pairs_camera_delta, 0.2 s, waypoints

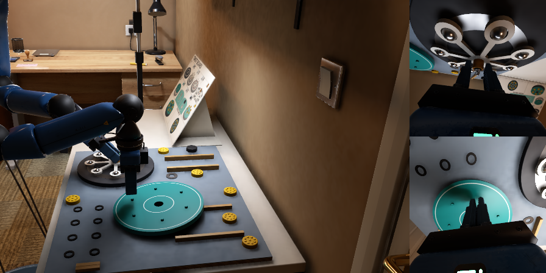R -196 138 1037, -4 92 39, -18 -39 90, 7. L -283 60 1231, 58 65 50, -31 -38 87, 31. Base. Camera 1388, 4 -92 -39

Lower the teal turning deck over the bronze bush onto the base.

R: position x=+0 y=+0 z=+0 rotation rx=-0.3 ry=-0.4 rz=-0.4 grip=-6 | L: position x=-1 y=-1 z=-1 rotation rx=-0.5 ry=+0.0 rz=-0.1 | base forward=+0 left=+0 turn_left=+0.0
